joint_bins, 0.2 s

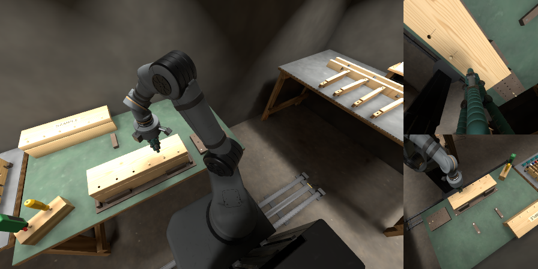R joints 21 -53 26 113 -13 48 -71, 492 119 208, 0 -1 -100, 100 1 0, 8. Torso joints 857. Base. Camera 6 132 865, 55 -30 -78, -48 -88 0

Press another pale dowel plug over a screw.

110 126 132 117 126 135 145 1 128 128 128 128
